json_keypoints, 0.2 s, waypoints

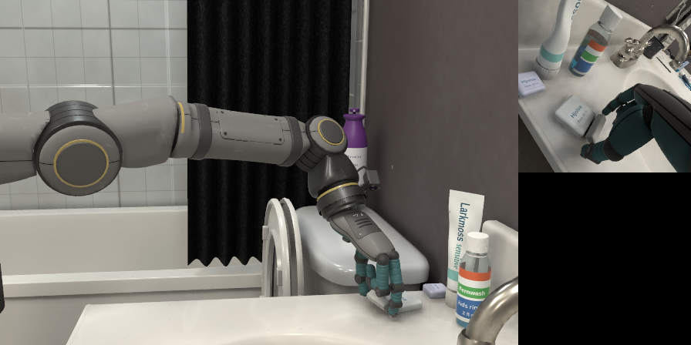R 668 95 19, 11 4 -99, 29 -96 0, 33, tips 12 8 105, 12 70 105, 5 37 59. Camera 457 -520 313, 9 97 -20, 100 -9 0
{"arm": {"points": [654.5, 90.3, 138.1, 660.6, 120.2, 19.0, 675.8, 69.3, 18.8], "thumb": [12.1, 8.0, 104.5], "index": [12.5, 70.1, 105.2], "middle": [5.3, 37.5, 58.5]}}

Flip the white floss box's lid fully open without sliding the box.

{"arm": {"points": [647.3, 89.2, 137.2, 661.8, 121.3, 19.4, 677.1, 70.4, 19.4], "thumb": [12.2, 7.4, 104.5], "index": [12.6, 70.3, 105.2], "middle": [5.3, 36.5, 62.5]}}
